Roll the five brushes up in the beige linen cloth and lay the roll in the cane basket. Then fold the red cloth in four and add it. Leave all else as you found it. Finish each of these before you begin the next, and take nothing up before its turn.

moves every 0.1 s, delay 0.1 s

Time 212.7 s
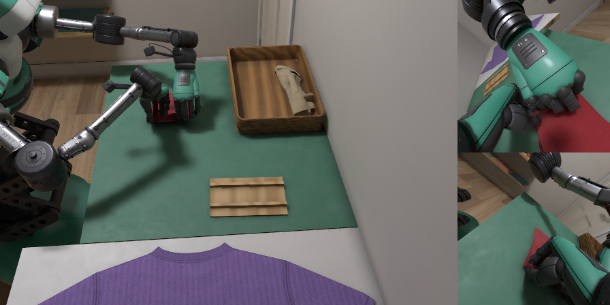C542 R440727539500600499496501600002t514535625i520552626m504552626r487549622l472549609e390698456 L463727540500600500496500600001t515464625i521448626m504448625r488453622l472451609e401697614

R499460528 L500460529e501482520
R498460528 L498459529e500480518
R498460527 L498459529
R498461527 L498460529500500500500
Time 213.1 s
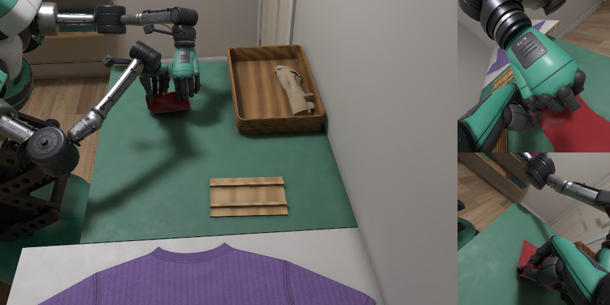C542 R440712550500600499496501600002t514535625i520552626m504552626r487549622l472549609e396693463 L462712550500600500496500600001t515464625i521448626m504448625r488453622l472451609e401692621

R498463530500500498500 L499461531500500499500
R498464533500500496500e513478526 L498462534500500497500
R498465537500500494500e511476527 L497464538500500495500
R497467540501500493500e510477529 L496466542501500493500
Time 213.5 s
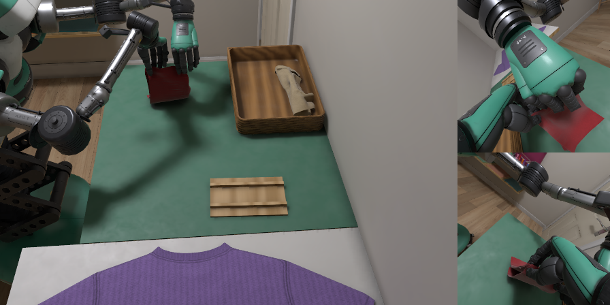C542 R440697562503600499496501600002t514535625i520552626m504552626r487549622l472549609e402685474 L462697562503600500496500600001t515464625i521448626m504448625r488453622l472451609e400686627

R496469543501500491500e508478530 L496467544501500491500
R496471543501500491500 L496469545501500491500
R497471544500500490500 L496469545500500491500
R497471544501500490500 L496470545500500491500e488490527
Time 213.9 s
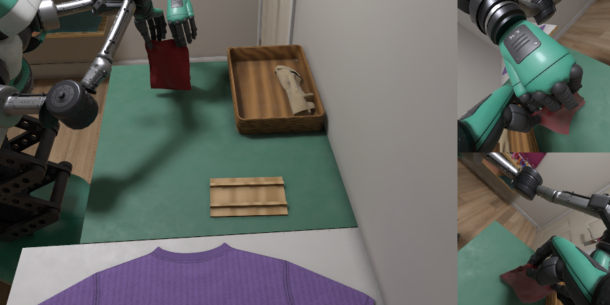C542 R439685579514599500495501600002t514535625i520552626m504552626r487549622l472549609e405676486 L461685579514599501495500600001t515464625i521448626m504448625r488453622l472451609e397682639

R497471544501501490500 L496470545501500490500e487489526
R497473541501501490500 L497472542501500491500e488489522
R497483527 L497482527501501494500
R499493511 L499492512
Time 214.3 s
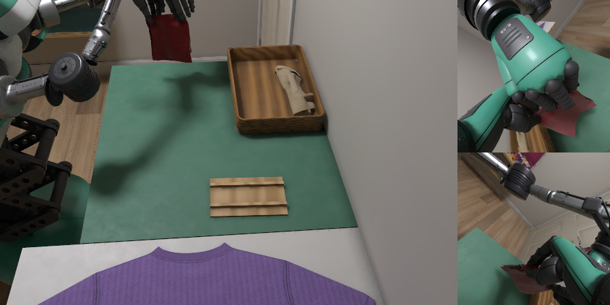C542 R438674596526597500496501600002t514535625i520551626m504552626r487549622l472549609e405667501 L460674596526596501495500600001t515464625i521448626m504448625r488453622l472451609e392679648

hold
hold
R499499499500500499500
R499499500
